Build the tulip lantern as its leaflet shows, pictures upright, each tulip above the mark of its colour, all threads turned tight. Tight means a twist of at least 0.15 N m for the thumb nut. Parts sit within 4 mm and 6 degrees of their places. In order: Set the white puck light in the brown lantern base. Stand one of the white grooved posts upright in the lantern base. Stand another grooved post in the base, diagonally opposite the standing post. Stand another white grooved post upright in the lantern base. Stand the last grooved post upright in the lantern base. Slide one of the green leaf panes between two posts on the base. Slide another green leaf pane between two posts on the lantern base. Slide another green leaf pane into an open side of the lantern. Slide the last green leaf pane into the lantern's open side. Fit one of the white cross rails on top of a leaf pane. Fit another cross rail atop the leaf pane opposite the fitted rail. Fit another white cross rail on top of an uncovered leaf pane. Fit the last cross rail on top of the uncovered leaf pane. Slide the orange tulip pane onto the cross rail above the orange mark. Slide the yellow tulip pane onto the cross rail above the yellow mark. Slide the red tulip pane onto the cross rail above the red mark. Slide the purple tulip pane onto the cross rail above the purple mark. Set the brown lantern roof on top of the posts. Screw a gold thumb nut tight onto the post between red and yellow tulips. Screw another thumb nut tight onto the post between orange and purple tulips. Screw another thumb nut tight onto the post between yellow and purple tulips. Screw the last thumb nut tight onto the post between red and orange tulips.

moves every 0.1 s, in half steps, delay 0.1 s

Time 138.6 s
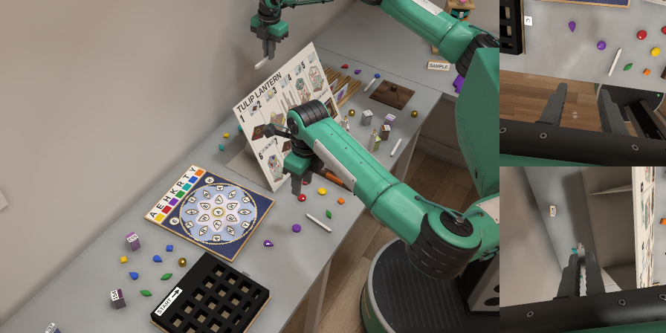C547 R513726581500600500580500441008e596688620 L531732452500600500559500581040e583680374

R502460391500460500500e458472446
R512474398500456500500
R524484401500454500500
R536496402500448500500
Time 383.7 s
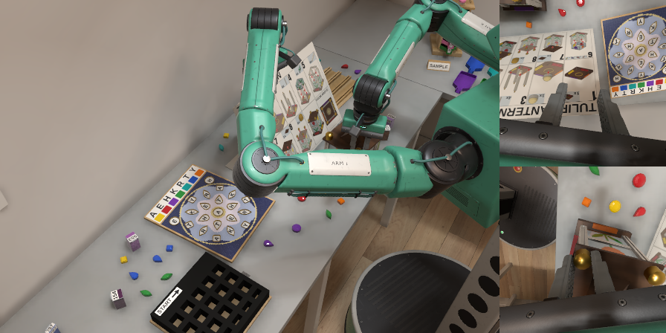C547 R575752503500600500414500551022e629683576 L510712515502600503421503438040e505690427

R504500499500616500500
R504500501500614500500
R504500501501614498500
R504500501502616499500e502464484
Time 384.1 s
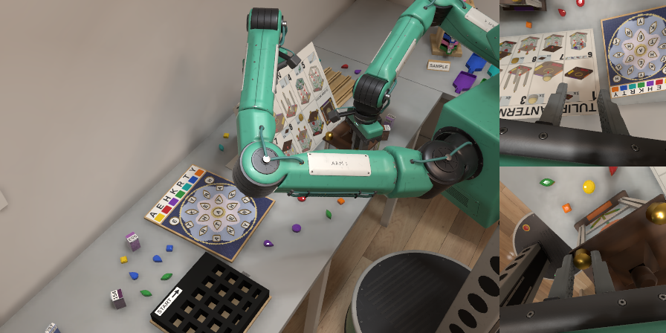C547 R575752503500600499483500599022e629677574 L510712515502600503421503438040e505690427

R504500501502614501500
R504500501502614501500
R502500501502616499500
R502500501502616499500
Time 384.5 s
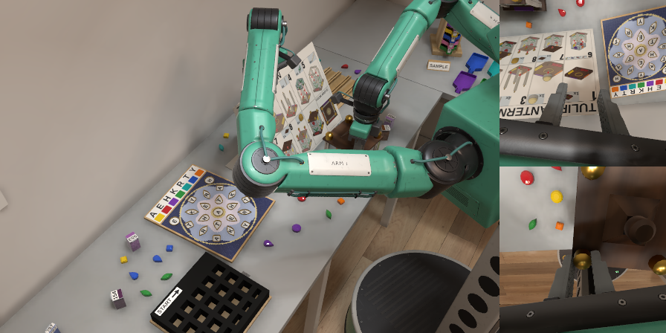C547 R575752503500600499564501577022e630669570 L510712515502600503421503438040e505690427

R503502503502614501500
R503502503502614501500
R504502501502612499500
R504502501502600499500
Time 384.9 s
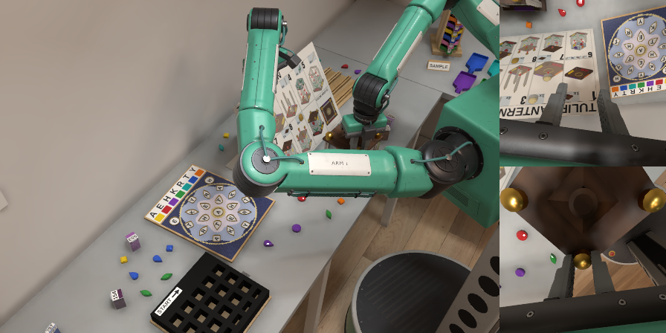C547 R575752503499600499600501502022e632660565 L510712515502600503421503438040e505689427

R504502501502576499510
R504502501501514498509
R504500501500450500500
R502496501500410500500
